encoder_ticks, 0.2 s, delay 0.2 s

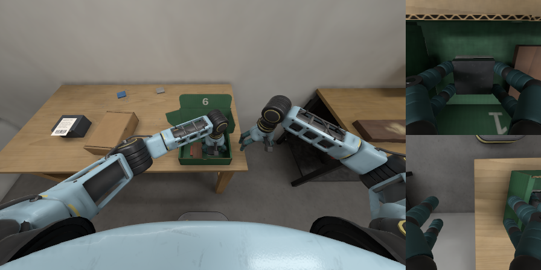R joints 45 55 -57 115 65 -95 -38, 419 -226 974, 0 0 -100, 0 100 0, 92, tips 19 -54 131, 19 54 131, -19 54 131, -19 -54 131. L joints 52 -1 -73 67 48 -89 -28, 449 -55 884, 0 0 -100, 1 100 0, 50, tips 18 33 130, 19 -33 131, -19 -32 131, -19 34 131. Torso joints 808. Base. Head 0 56. Camera 125 -2 1495, 56 0 -83, 0 -100 0
2561,2672,1403,3355,2793,969,1613,92,19,-54,131,19,54,131,-19,54,131,-19,-54,131,2634,2040,1214,2815,2598,1039,1734,50,18,33,130,19,-33,131,-19,-32,131,-19,34,131,808,0,0,2048,2047,2686

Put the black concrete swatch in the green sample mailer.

2561,2672,1403,3355,2793,969,1613,92,19,-55,131,19,55,131,-19,55,131,-19,-54,131,2629,2040,1211,2811,2593,1048,1733,34,18,13,125,19,-2,121,-19,-3,122,-19,4,123,808,0,0,2048,2046,2684
